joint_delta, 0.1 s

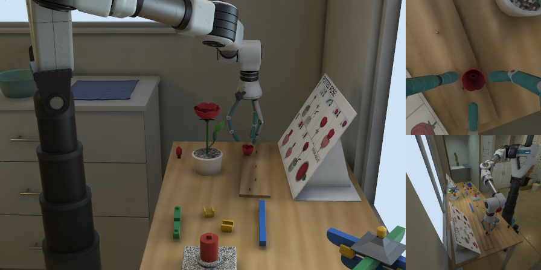R joints 74 -1 -107 61 83 -67 -35, 619 86 73, 0 0 -100, -18 98 0, 51, tips 0 -32 200, 28 16 199, -28 16 200. Torso joints 483. Base. Camera -98 -1296 699, 35 86 -37, 93 -37 -1

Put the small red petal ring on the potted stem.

R499497498494502502497501t500500500i501500500m500500500 T495 B500500500
